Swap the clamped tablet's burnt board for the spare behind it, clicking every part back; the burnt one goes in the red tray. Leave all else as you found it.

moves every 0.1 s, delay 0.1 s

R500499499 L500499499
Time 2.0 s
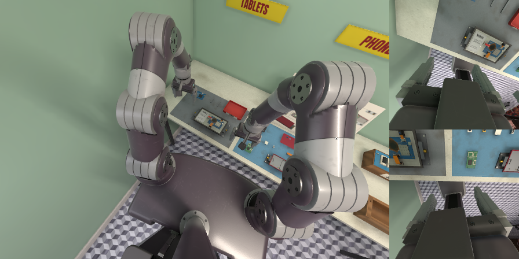C564 R555673319500600499593500464094e554550295 L485662377500600499593500464094e475552332

B500500494
B502500479
B504500461
B505500447
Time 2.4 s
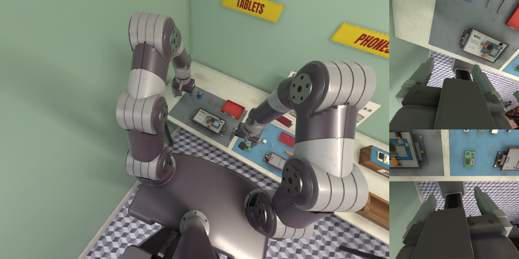C564 R555672319500600499593500464094e554550296 L485662377500600499593500464094e474552332

B504500443
B504500448
B503501462
B502501481
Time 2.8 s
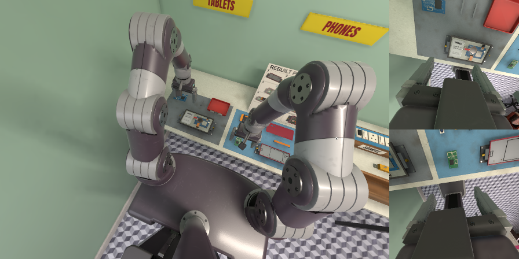C564 R554673319500600499593500464094e553550295 L485662377500600499593500464094e473552332

hold
hold
hold
hold
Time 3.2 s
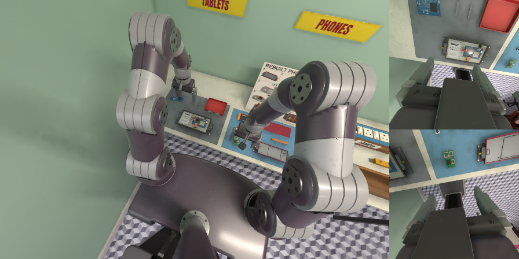C564 R555672319500600499593500464094e554550295 L485662377500600499593500464094e476551332

hold
L503504497500495500460
L505511495500488500460
L508518493500478500460
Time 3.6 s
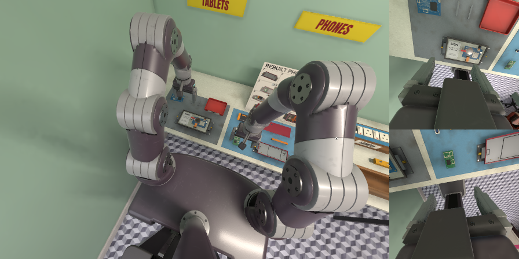C564 R555673319500600499593500464094e554550295 L485663377500600499594500466089e475552333

L511523493501469500464
L512525492501462500500
L512525491500459499500
L511525491500457499500
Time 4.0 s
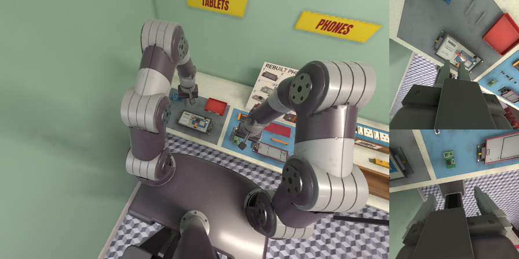C564 R555673319500600499593500464094e554550295 L490673374500600499599500515022e479557336

L511524491501457500500
L512525491501457500500
L512525491501458499500
L511524492500462499500
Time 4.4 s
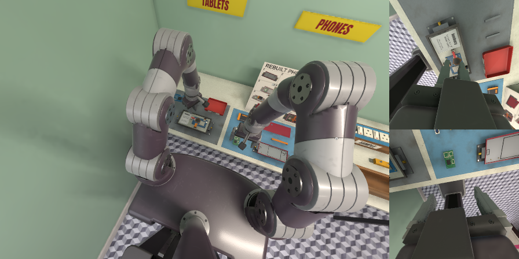C564 R555672319500600499593500464094e554550295 L495684370500600500572501569022e484564339

L511522492500468500500
L508517494501478500500
L505511496501487499500
L502505497500494499500
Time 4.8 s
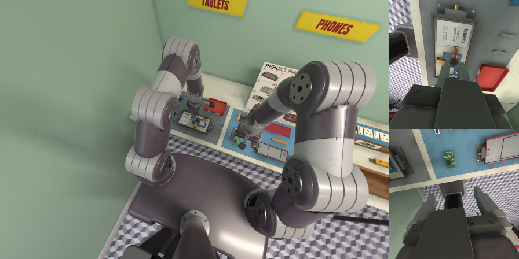C564 R555673319500600499593500464094e554550295 L498693368500600500539500592022e488571342

L501501498500498500500
hold
hold
hold
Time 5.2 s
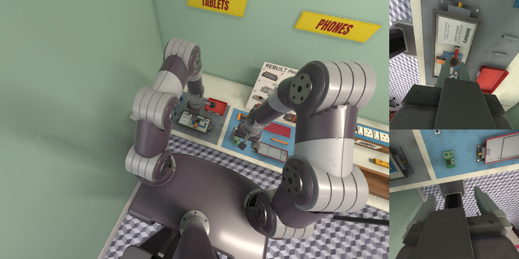C564 R555673319500600499593500464094e554550295 L499694367500600500536500593022e489572342

hold
L499498499
L499498498
hold
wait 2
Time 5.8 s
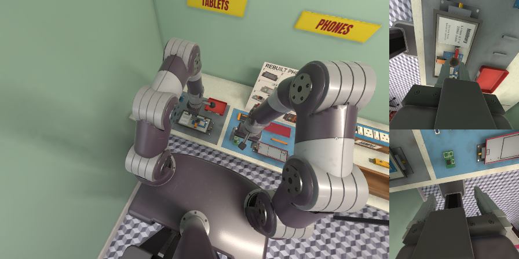C564 R555673319500600499593500464094e554550295 L499694367500600500536500593022e488572342

L496502502
L492507505
L490514506500501500500
L491518505
L495516503
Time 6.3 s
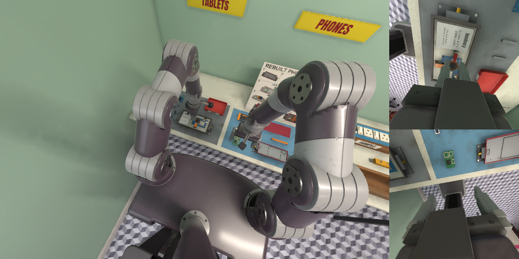C564 R555672319500600499593500464094e554550295 L496697369500600500536500593022e487575344

L498511501
L500506499
hold
hold
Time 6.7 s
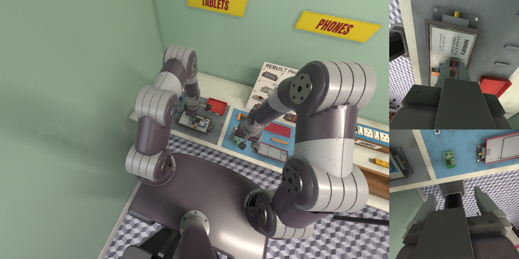C564 R555673319500600499593500464094e554550295 L495702370500600500537500593022e486579346

hold
L500499499500500500478
hold
hold
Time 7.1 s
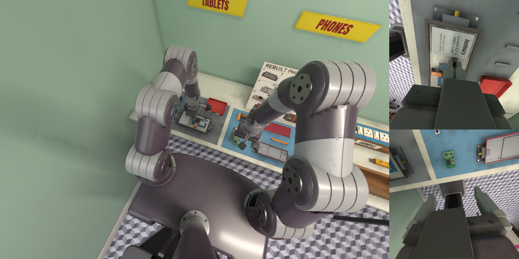C564 R555673319500600499593500464094e554550295 L495702370500600500537501593007e487580346

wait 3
L500493500
L500487501
L503482507
L506482514
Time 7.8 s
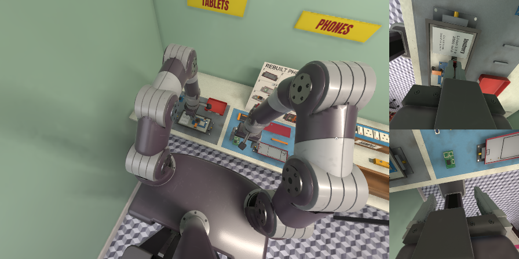C564 R555673319500600499593500464094e554550295 L495700370500600500537500593007e486578346

L510488527
L513497536
L511511533
L508522523
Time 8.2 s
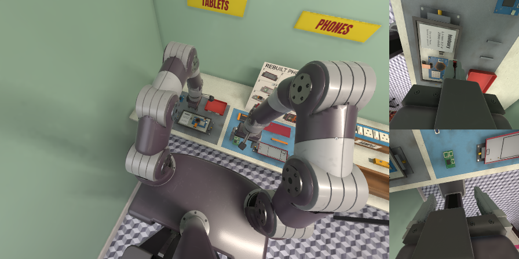C564 R555672319500600499593500464094e554550295 L499696381500600499537501593007e487578347

L504527511
L502526502
L500520499
L500512498
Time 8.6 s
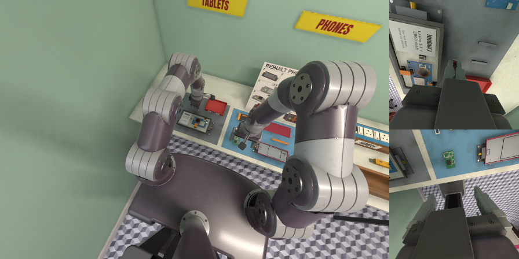C564 R555673319500600499593500464094e554550295 L501706387500600499537501593007e488590351

L500505499
hold
hold
hold
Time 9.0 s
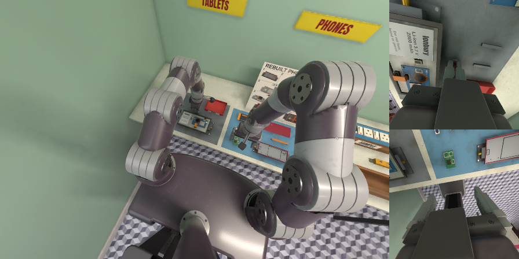C564 R555673319500600499593500464094e554550295 L501709387500600500537500593007e488593352

L500499499501500500519
hold
hold
hold
L500496499
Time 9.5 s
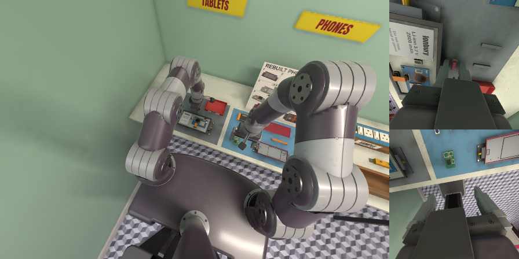C564 R555673319500600499593500464094e554550295 L501709387500600501537500593026e489593352

L500489499
L500480498500501500500
L500471498500503500500
L499471491500513500500
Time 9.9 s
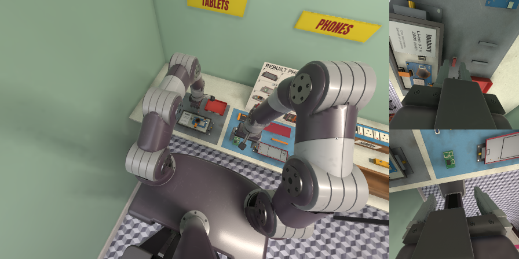C564 R555673319500600499593500464094e554550295 L501704387500600500538500593026e488589351

L498478479500529500500
L498488470499541501500
L498495469499545501500
L498499471500545501500
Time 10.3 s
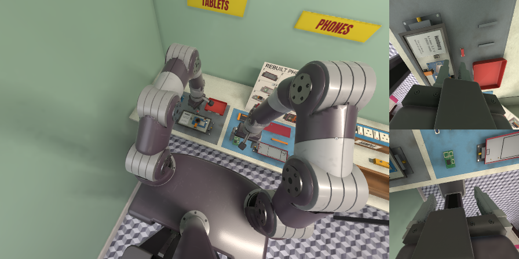C564 R555673319500600499593500464094e554550295 L500696378500600500573500568026e488578347

L498500471500546500500
L498500470499546500500
L498500470499545501500
L498503472500542501500
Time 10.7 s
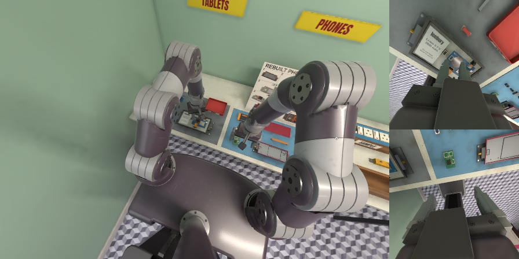C564 R555673319500600499593500464094e554550295 L499696367500600500600500509026e489574343

L498510475500537500500
L498514482500526500500
L499513491500512500500
L500509497
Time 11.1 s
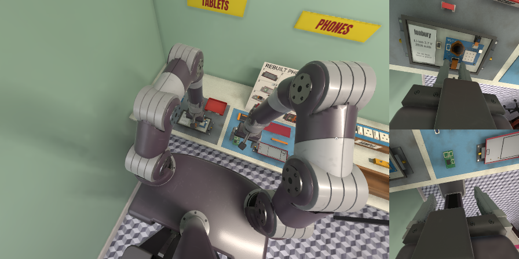C564 R555672319500600499593500464094e554550295 L498701358500600500593500463026e491575341

hold
L500500499
hold
hold
L500499499500500500474
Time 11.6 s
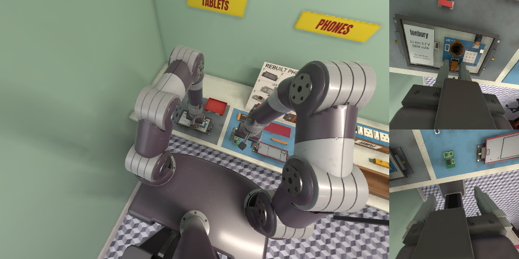C564 R555673319500600499593500464094e554550295 L499702358500600500593500463026e491577342

hold
hold
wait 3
L500493499
L499486498
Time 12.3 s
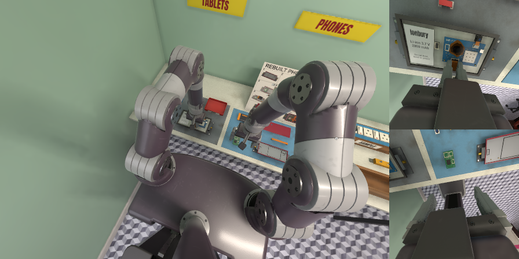C564 R555673319500600499593500464094e554550295 L499702358500600500593500463013e491577342

L495482490
L491486480
L489500474
L489515474
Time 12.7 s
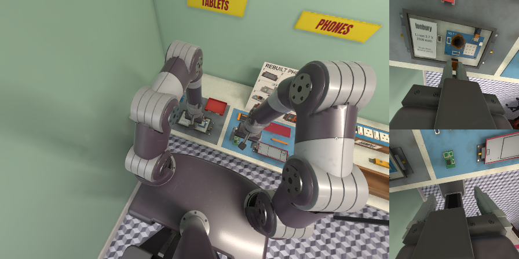C564 R555673319500600499593500464094e554550295 L497697354500600501593500463013e490571339

L493525483e504522510
L497527494e506525514
L500522499
L500514499
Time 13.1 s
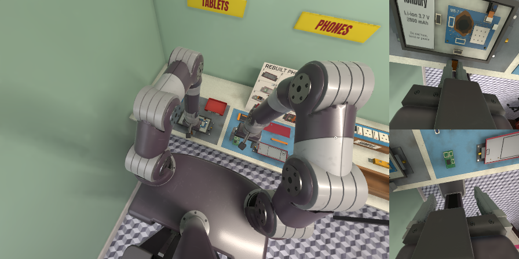C564 R555673319500600499593500464094e554550296 L494706347500600500593500463013e491579342

L500506498
hold
hold
hold
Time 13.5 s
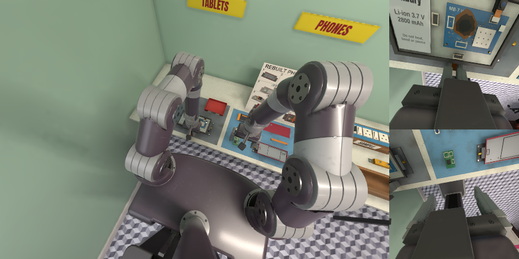C564 R555673319500600499593500464094e554550296 L494710347500600500593500463013e492583343

L500500499500500500510
L500500499500500500509
hold
hold
